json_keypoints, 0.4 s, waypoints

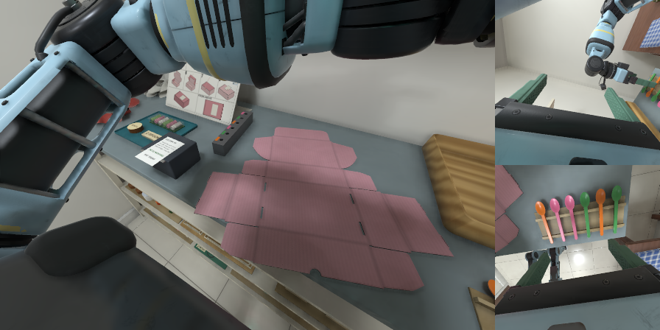R 379 -408 154, 0 0 -100, 0 -100 0, 110. L 391 -180 407, -9 -99 12, -1 -12 -99, 110. Base. Head 27 43. Camera 215 38 373, 65 34 -69, 46 -89 0
{"right": {"points": [379.2, -407.8, 273.7, 379.2, -342.8, 153.8, 379.2, -472.8, 153.7]}, "left": {"points": [402.4, -61.7, 392.8, 390.6, -188.0, 342.4, 392.0, -172.6, 471.5]}, "base": [0.0, 0.0, 0.000], "head": [0.479, 0.755]}

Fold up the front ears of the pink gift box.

{"right": {"points": [378.6, -406.8, 274.4, 378.7, -341.9, 154.3, 378.8, -471.9, 154.4]}, "left": {"points": [422.0, -32.2, 372.5, 407.4, -161.9, 332.8, 505.6, -132.3, 412.7]}, "base": [0.1, -0.3, 0.000]}
